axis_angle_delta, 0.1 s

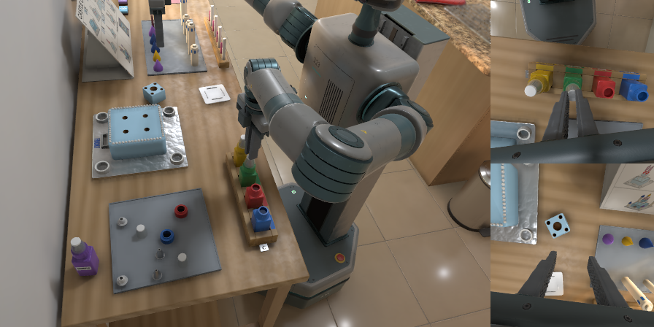R 458 -498 1068, 0 0 -100, -26 -96 0, 56. L 381 49 1013, 0 0 -100, -3 100 0, 12. Base. Camera 768 632 1767, -35 -55 -75, -89 45 9

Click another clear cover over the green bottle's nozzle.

right position: 0.0 0.0 0.0
left position: 0.0 0.0 -1.1
